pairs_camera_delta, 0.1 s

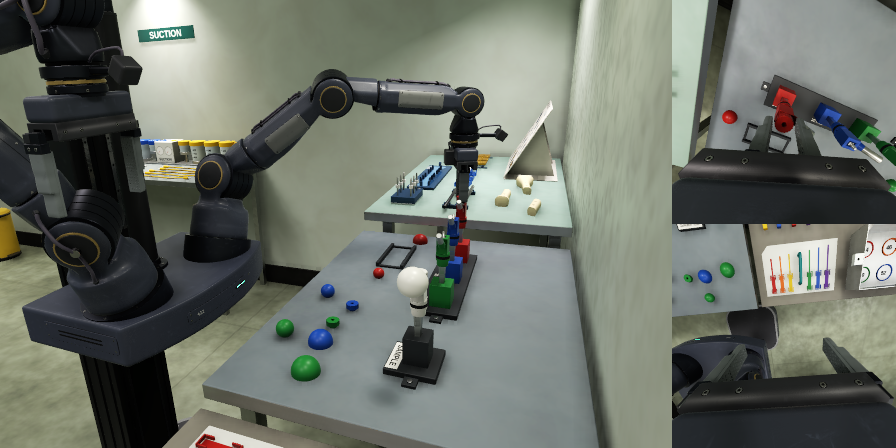R -295 -38 585, 4 95 31, -39 30 -87, 110. L 312 -72 1163, 4 95 32, -8 32 -94, 32. Base. Camera 1294, -4 -95 -31

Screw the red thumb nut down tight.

R: position x=+0 y=+0 z=+0 | L: position x=+0 y=+0 z=+0 rotation rx=-0.1 ry=-1.4 rz=-0.4 grip=-32
